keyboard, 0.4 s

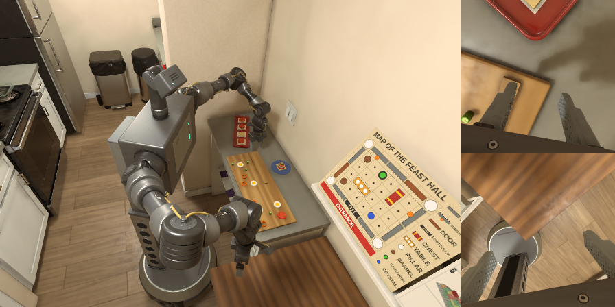R 85 956 449, 0 100 0, -19 0 -98, 110. L 216 1158 1290, 0 100 1, 90 0 43, 53. Base. Camera 1217, 3 69 72, 100 -4 0

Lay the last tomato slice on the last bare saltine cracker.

L> d21 s95 e2
